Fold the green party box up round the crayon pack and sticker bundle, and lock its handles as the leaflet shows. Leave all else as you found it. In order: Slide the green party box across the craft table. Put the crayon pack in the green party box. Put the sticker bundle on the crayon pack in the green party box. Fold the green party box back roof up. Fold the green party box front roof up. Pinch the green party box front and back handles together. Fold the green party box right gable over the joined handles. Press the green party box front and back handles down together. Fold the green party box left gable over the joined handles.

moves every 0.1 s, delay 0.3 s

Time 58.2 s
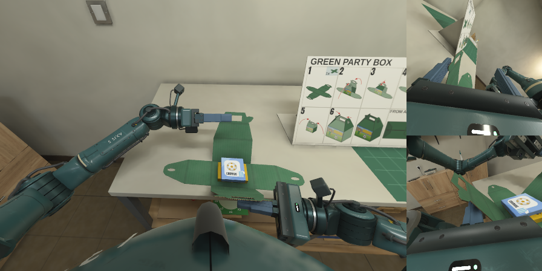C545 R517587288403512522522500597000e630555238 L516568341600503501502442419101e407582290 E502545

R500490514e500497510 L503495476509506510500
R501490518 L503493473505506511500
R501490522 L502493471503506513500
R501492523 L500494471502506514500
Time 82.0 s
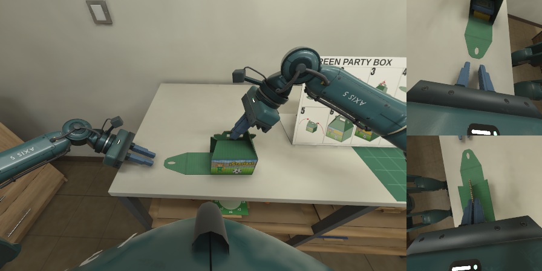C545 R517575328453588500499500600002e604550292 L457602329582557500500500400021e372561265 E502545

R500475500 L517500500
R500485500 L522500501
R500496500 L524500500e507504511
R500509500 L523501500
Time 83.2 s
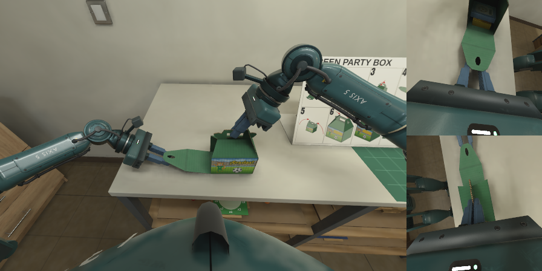C545 R517574328453588500500500600002e604550292 L471603329582557501501500400021e377565271 E502545

L503487499
L506473499500500498500
L511465499500500494500
L516465499500500491500
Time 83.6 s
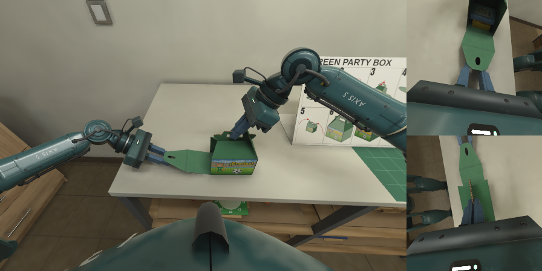C545 R517575328453588500499500600002e604551292 L471602329582557501501500400021e377565271 E502545

L522465500500500489500
L526468500500500489500
L529472500500500490500
L531476501500500491500
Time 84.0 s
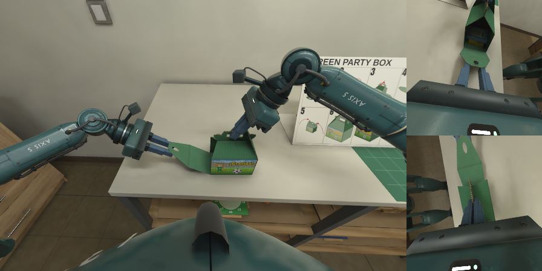C545 R517575328453588500499500600002e604551292 L476588329587549501501500400021e377563272 E502545

L534480501500500490500
L536485501500500490500
L536491500500499492500
L533495500501499494500
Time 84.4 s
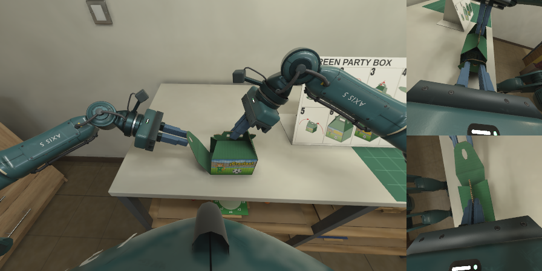C545 R517575328453588500499500600002e604551292 L489576329593536501501500400021e381566277 E502545

L526498500
L519500501500500499500e511501511
L514502501e508499509
L512504500
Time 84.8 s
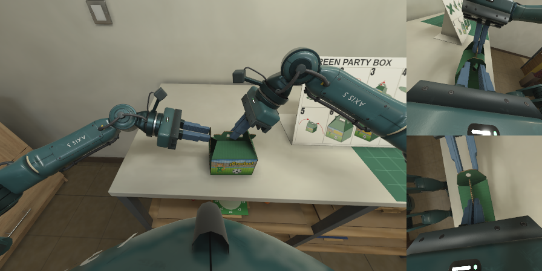C545 R517575328453588500499500600002e604551292 L504573329597526501501500400021e389572284 E502545

L507503500
L503501500
hold
hold
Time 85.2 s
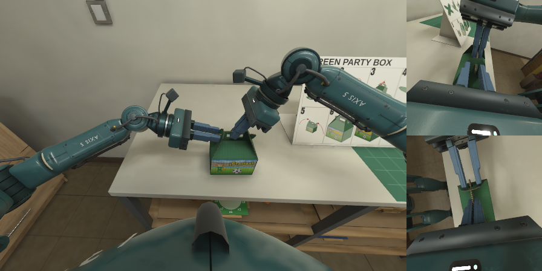C545 R518575328453588500499500600002e604551292 L509573329597526501501500400021e393572287 E502545

R500501500500500500522 L490498500
R500500500 L479495500500500500511
L473493500
R501498500 L475493499500500500518
R506489500 L479494499
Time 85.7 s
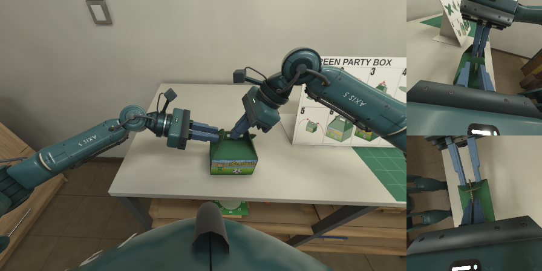C545 R518575328453588500499500600002e604551292 L507573329597526501501500400021e393572287 E502545

R512478500500500500528 L482494500500500500515
R518473500 L483495500
R522473500500500500522 L483495500500501500515
R523477499 L483495500
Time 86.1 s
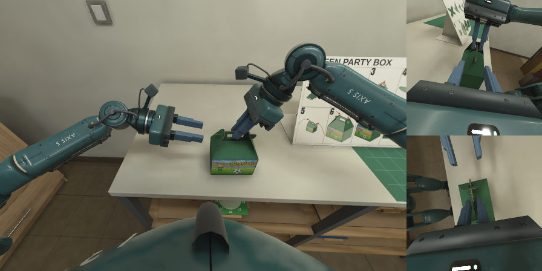C545 R519572328453588500499500600018e605550292 L497570329597526501501500400048e386570282 E502545

R522482500500500500516 L484495501500500500513
R521486500 L485496500
R521487500500500500516 L486496500
R520488500 L492498500
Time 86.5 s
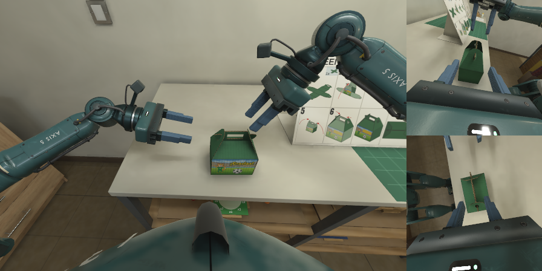C545 R528561328453588500500500600049e609545289 L489568329597526501501500400072e382568278 E502545

R519488500500500500512
R517490500
R513492499 L500500500
R507496499
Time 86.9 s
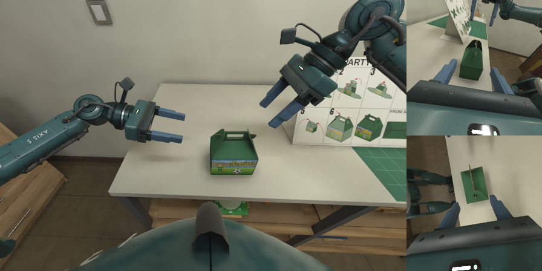C545 R537556328453588500500500600073e613543285 L485567329597526501501500400077e380566275 E502545

hold
hold
hold
hold
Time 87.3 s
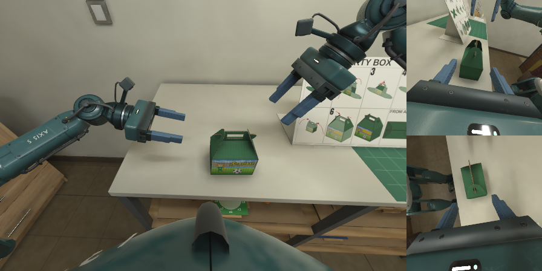C545 R542553328453588500500500600077e615541283 L485567329597526501501500400077e380566275 E502545

hold
hold
hold
hold
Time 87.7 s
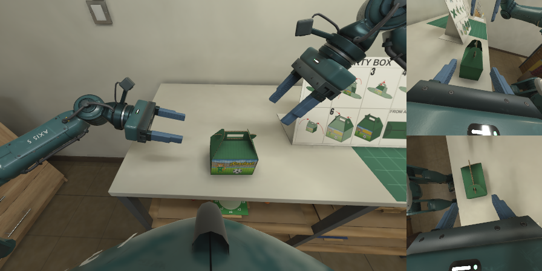C545 R542553328453588500500500600077e615541283 L485567329597526501501500400077e380566275 E502545

hold
hold
hold
hold
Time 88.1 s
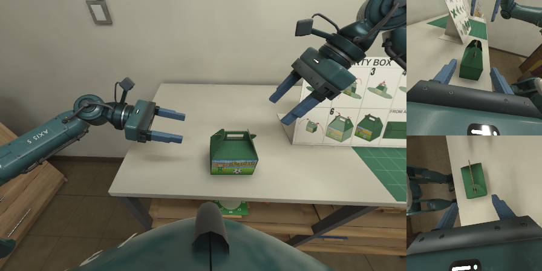C545 R542553328453588500500500600077e615541283 L485567329597526501501500400077e380566275 E502545

done
